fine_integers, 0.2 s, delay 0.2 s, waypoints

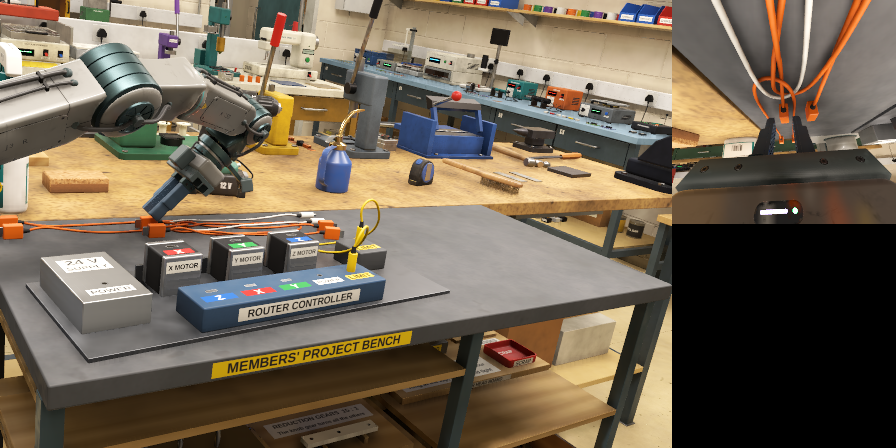R 558 254 34, -69 2 -72, -4 -100 0, 24. Base. Camera 110 -858 398, 58 77 -28, 82 -56 15
55761,25355,3443,-29050,555,11687,2354,0,0,0

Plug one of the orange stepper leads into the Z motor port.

55544,25504,2147,-29028,587,11628,2354,-11,0,9
